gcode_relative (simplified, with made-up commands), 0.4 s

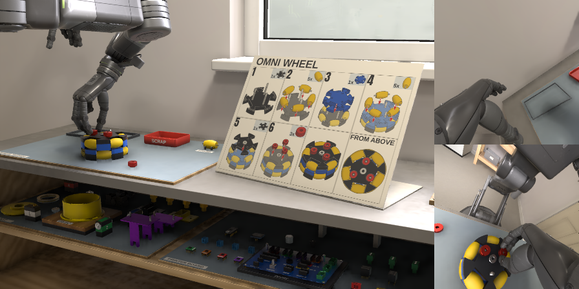R 441 -57 82, 0 1 -100, -94 35 0, 14, tips 15 33 124, 24 61 126, 6 62 125, -10 41 57, -22 41 51. L 590 163 284, 0 0 -100, -100 0 0, 96, tips 15 12 123, 21 -106 124, 4 -106 125, -13 -107 122, -28 -104 102. Base. Camera -662 -1024 361, 86 47 -22, 48 -88 -1

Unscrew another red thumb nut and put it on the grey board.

T1 G91 G1 X-0.2 Y0.2 Z0.1 A-0.1 B0.2 C46.3 S0.0
T1 M100 (thumb) 0.7 -0.8 0.0
T1 M100 (index) -0.3 1.2 0.2
T1 M100 (middle) 0.1 1.7 1.0
T1 M100 (ring) 0.1 1.4 0.0
T2 G91 G1 X-0.2 Y0.4 Z0.0
